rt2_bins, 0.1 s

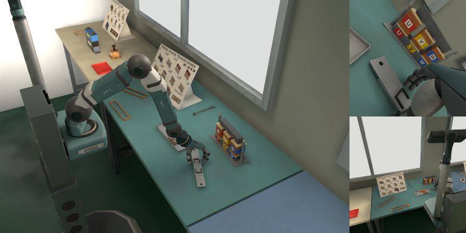R 534 -239 874, -4 -19 -98, 97 -23 0, 59, tips 16 10 125, 23 84 126, 6 83 125. Base. Camera -128 -1201 1994, 39 71 -59, 87 -49 -1

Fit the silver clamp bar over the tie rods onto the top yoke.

0 125 123 129 135 125 115 98 128 128 128 128 128 128 128 128 128 128 128 128
